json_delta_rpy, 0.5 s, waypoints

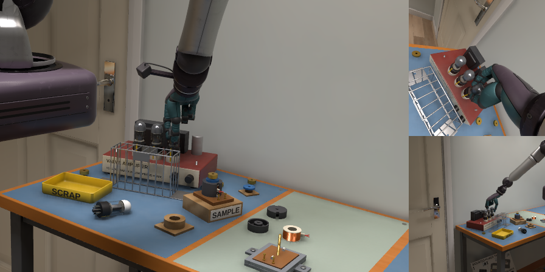R 593 169 112, 0 0 -100, 61 79 0, 18, tips 15 27 124, 24 60 125, 5 61 125, -11 43 56, -22 42 51. Camera -397 -735 473, 75 61 -26, 64 -76 7

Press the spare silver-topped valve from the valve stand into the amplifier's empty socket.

{"arm": {"position": {"x": -0.1, "y": -1.1, "z": -14.2}, "grip": 0.03, "thumb": {"thumb_x": 4.0, "thumb_y": 34.8, "thumb_z": -14.1}, "index": {"index_x": -2.7, "index_y": -16.7, "index_z": -7.0}, "middle": {"middle_x": -0.1, "middle_y": -17.1, "middle_z": -8.2}, "ring": {"ring_x": -0.2, "ring_y": 0.3, "ring_z": -0.2}, "little": {"little_x": 0.6, "little_y": -0.6, "little_z": 0.8}}}
